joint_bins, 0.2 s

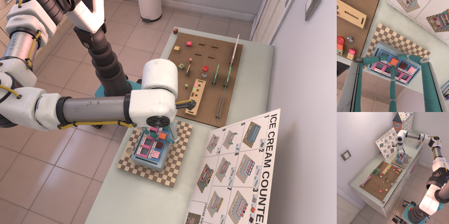R joints 107 64 -99 87 -86 95 -70, 550 -381 953, -2 -3 -100, 4 -100 3, 36, tips 0 -24 199, 21 12 200, -22 13 199. Torso joints 299. Base. Camera 695 -618 1615, -22 43 -88, 92 39 -4

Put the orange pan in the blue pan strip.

129 128 128 128 128 129 128 54 128 128 128 128 128 128 128 128 128 128 128 128 128
